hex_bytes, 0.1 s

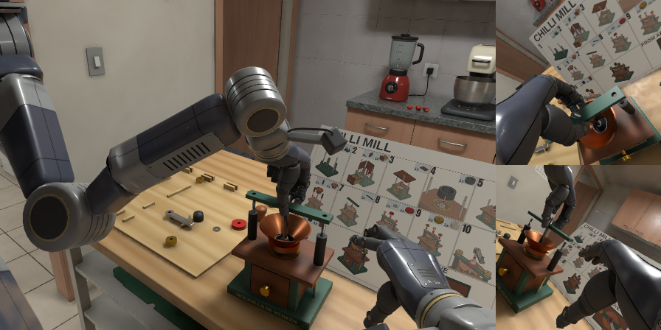R 184 358 416, -17 75 64, 1 -64 76, 96, tips 15 -12 123, 21 106 124, 4 106 125, -13 107 122, -28 104 102. L 82 314 550, -1 100 4, -52 3 -86, 17, tips 15 -30 124, 24 -62 125, 6 -62 125, -10 -42 56, -22 -42 51. Base. Camera 1392, 1 40 92, 100 -3 0

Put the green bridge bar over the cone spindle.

80080080080080080000080080080080080080080080080080080080080080080080280180B80281881DFA4800800800800800800800800800800800800800800800800800800
